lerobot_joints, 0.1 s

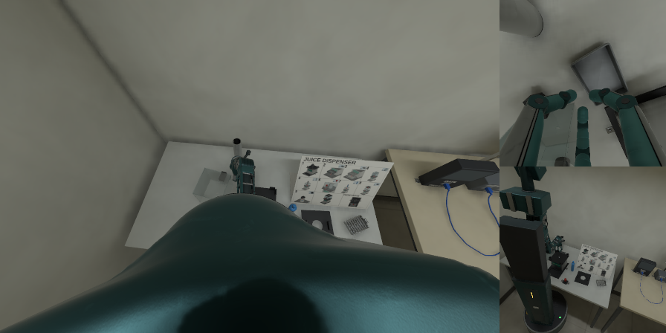R joints 7 11 75 22 -51 144, 500 -17 72, 0 0 -100, -94 -35 0, 24, tips 0 -20 153, 18 10 152, -18 10 152. Torso joints 773. Base. Camera 94 -10 930, 47 -7 -88, -15 -99 0
{"j1.pos": 6.6, "j2.pos": 10.7, "j3.pos": 74.6, "j4.pos": 22.0, "j5.pos": -50.8, "j6.pos": 144.2, "grip.pos": 16, "thumb_x.pos": 0.0, "thumb_y.pos": -20.1, "thumb_z.pos": 153.0, "index_x.pos": 17.6, "index_y.pos": 10.1, "index_z.pos": 152.3, "middle_x.pos": -17.6, "middle_y.pos": 10.1, "middle_z.pos": 152.3, "t1.pos": 773.5, "forward.pos": 0.0, "left.pos": 0.0, "turn_left.pos": 0.0}

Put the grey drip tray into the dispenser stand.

{"j1.pos": 6.7, "j2.pos": 11.4, "j3.pos": 70.8, "j4.pos": 22.8, "j5.pos": -47.7, "j6.pos": 143.1, "grip.pos": 17, "thumb_x.pos": 0.0, "thumb_y.pos": -20.1, "thumb_z.pos": 153.1, "index_x.pos": 17.7, "index_y.pos": 10.6, "index_z.pos": 152.4, "middle_x.pos": -17.6, "middle_y.pos": 10.6, "middle_z.pos": 152.4, "t1.pos": 773.5, "forward.pos": 0.1, "left.pos": 0.0, "turn_left.pos": 0.0}
